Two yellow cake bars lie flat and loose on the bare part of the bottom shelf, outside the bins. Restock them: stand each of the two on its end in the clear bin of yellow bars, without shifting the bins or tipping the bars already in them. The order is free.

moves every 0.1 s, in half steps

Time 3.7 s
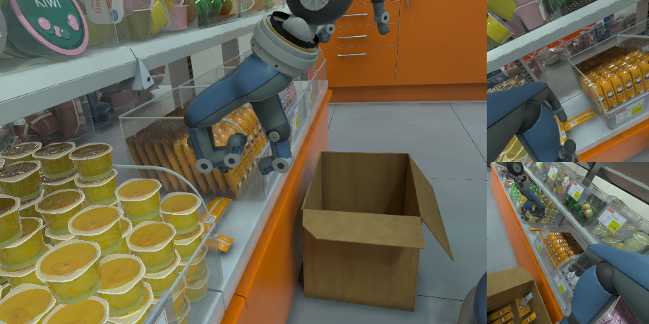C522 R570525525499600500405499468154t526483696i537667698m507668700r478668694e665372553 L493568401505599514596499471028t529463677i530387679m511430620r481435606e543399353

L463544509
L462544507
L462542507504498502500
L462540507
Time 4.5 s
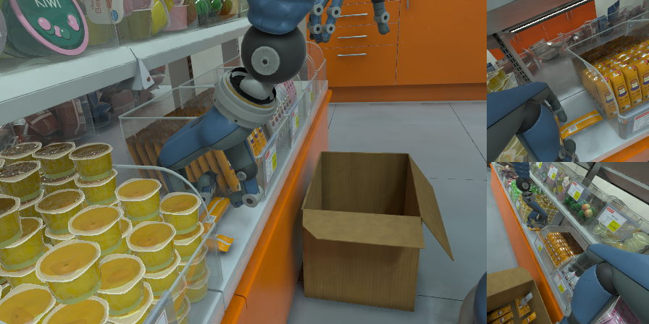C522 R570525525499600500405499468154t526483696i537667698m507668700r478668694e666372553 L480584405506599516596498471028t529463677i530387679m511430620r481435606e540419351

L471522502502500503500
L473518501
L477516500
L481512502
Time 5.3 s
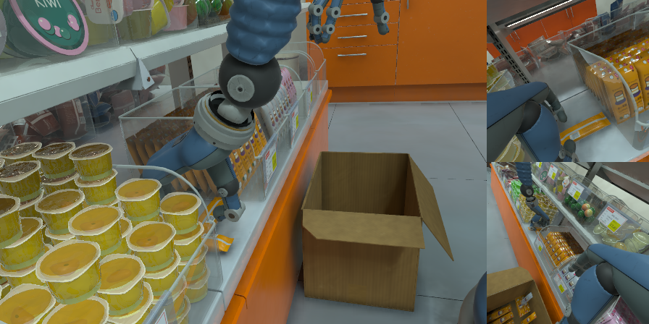C522 R570525525500600500405500468154t526483696i537667698m507668700r478668694e666372553 L472590407506598517596499471028t529463677i530387679m511430620r481435606e539429350

hold
hold
hold
hold
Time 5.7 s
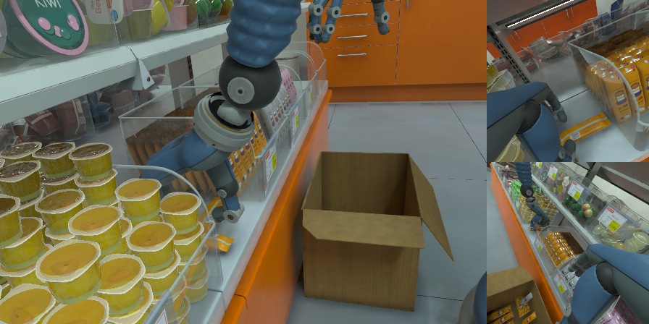C522 R570525525500600500405500468154t526483696i537667698m507668700r478668694e666372553 L472591407505598517596500471028t529463677i530387679m511430620r481435606e539430350

hold
R503494495 L502496499
R504494492 L503494498
hold
hold
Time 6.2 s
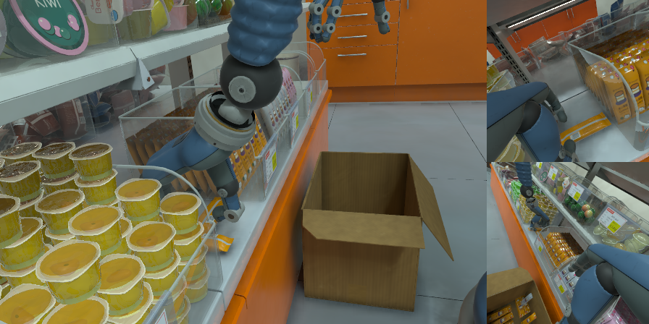C522 R570525524499600500405499468154t526483696i537667698m507668700r478668694e665371553 L472590406505598517596500471028t529463677i530387679m511430620r481435606e539429350

R502496496 L500496497
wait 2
L502498499
L502502499
L502508499
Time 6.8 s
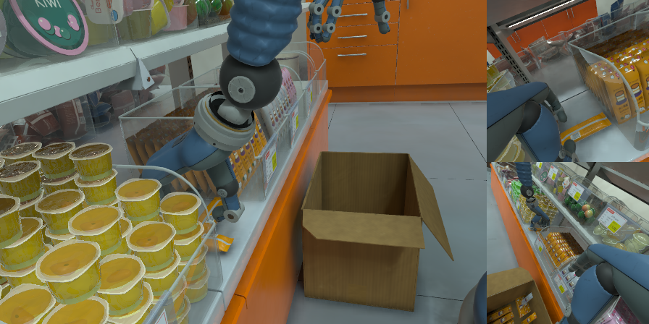C522 R571525524499600500405500468154t526483696i537667698m507668700r478668694e665371552 L472590406505598517596500471028t529463677i530387679m511430620r481435606e539430350

L502510499
L502510499
L502510499
L503510498
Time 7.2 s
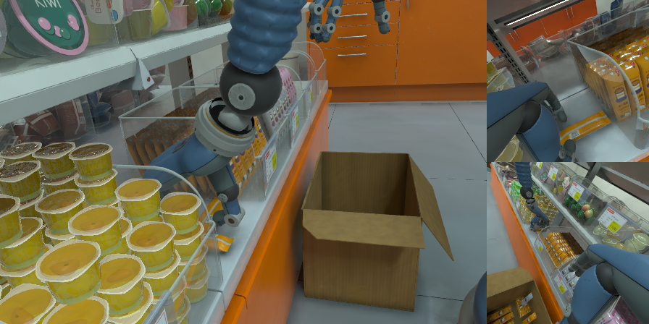C522 R571525524499600500405500468154t526483696i537667698m507668700r478668694e665371552 L472593407505598517596500471028t529463677i530387679m511430620r481435606e539432350

L503510498
L502510499
L499510498
L502510499
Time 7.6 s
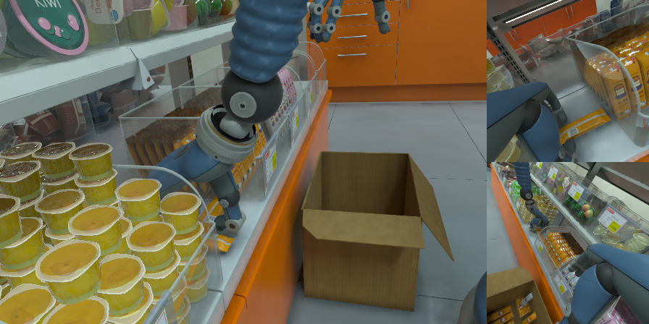C522 R571525524499600500405499468154t526483696i537667698m507668700r478668694e665371553 L472595407505598517596500471028t529463677i530387679m511430620r481435606e540435350

L502510499
L502510499
L500510497
L500510497
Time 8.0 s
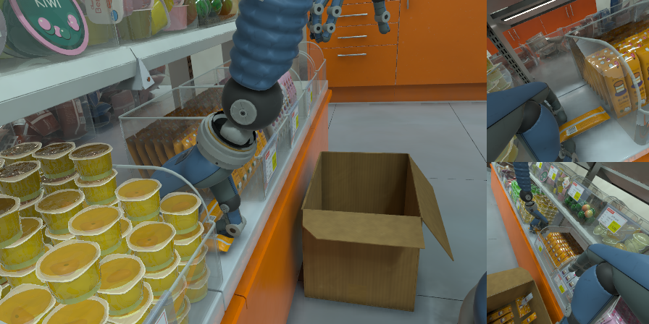C522 R571524524499600500405499468154t526483696i537667698m507668700r478668694e665371553 L472598407505598517596500471028t529463677i530388679m511430620r481435606e540437350

L502496499
hold
Li499500501
hold
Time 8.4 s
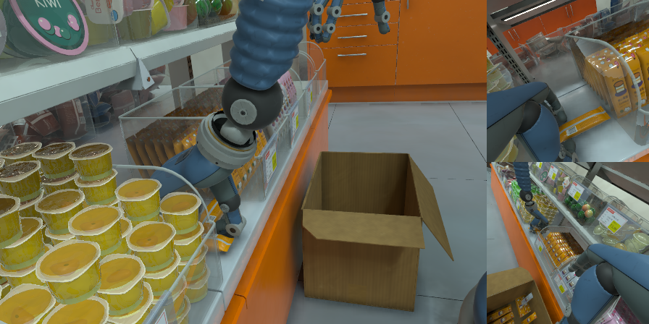C522 R570525524500600500405500468154t526483696i537667698m507668700r478668694e665371553 L472597407505598517596500471028t530463677i530388679m511430620r481435606e540437350

hold
hold
Lt500492499i501508499
L502496496t500488499i502511499
Li501510499
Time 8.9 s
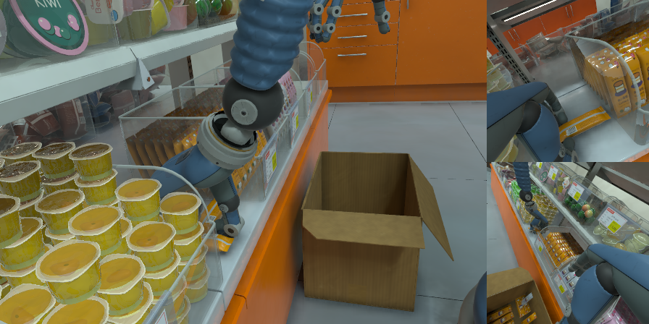C522 R571525524499600500405500468154t526483696i537667698m507668700r478668694e665371553 L472598407505598517596500471018t529456676i531395679m511430620r481435606e540437350

Lt500490500
Lt500498500i500505500
Li501505500
Lt500500499
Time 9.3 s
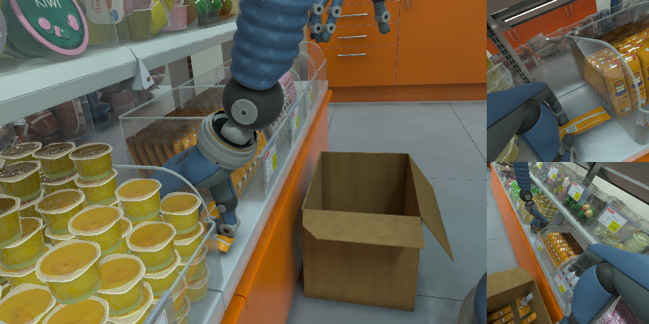C522 R571525524500600500405500468154t526483696i537667698m507668700r478668694e665371553 L472597406505598517596500471009t529451677i532401679m511430620r481435606e540437350

Lt500497500
Lt500495500
Lt500498499i500503499m500500499r500500499
Lt500498498i500504498m500501495r500500495
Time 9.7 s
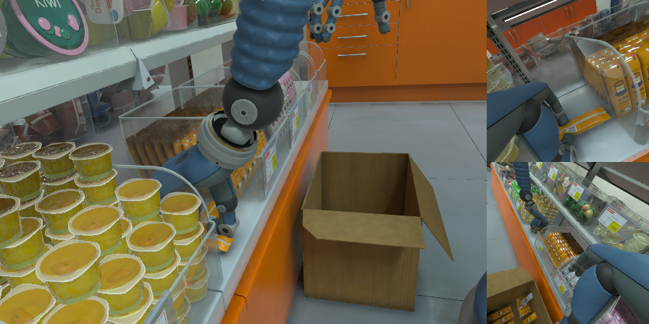C522 R571525524500600500405500468154t526483696i537667698m507668700r478668694e665371553 L472597406505598517596500471007t529448677i532402679m511430619r481435606e540437350

hold
Lm500501495r500500495
Lm500500495r500500495
Lm500500495r500499496
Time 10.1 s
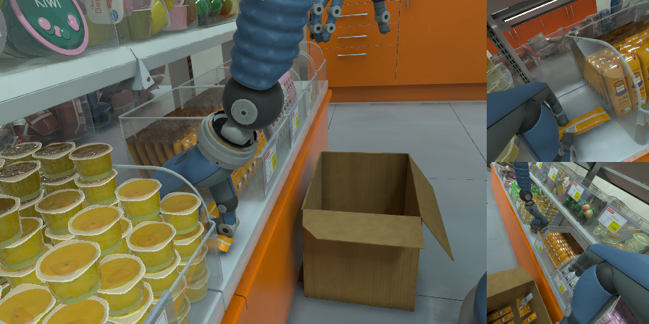C522 R571525524500600500405500468154t526483696i537667698m507668700r478668694e665371553 L472597406505598517596500471005t529448675i532404678m511431612r482435599e540437350

Li500503500m500499496r500499497
Lm500499497r500498498
Lt500498500m500499498
Lr500499499
